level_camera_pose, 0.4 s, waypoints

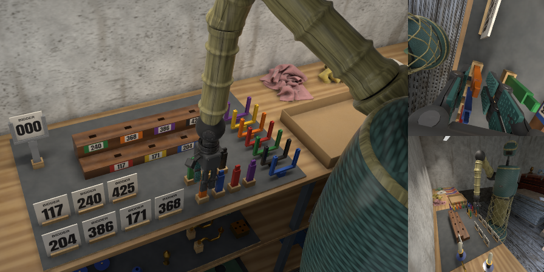R 82 1014 937, 0 100 1, -45 0 89, 32. Base. Camera 1121, 5 66 75, 100 -8 0
R520754484500600501455500589032 B500500500

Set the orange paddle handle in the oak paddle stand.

R520753484501600500454500589002
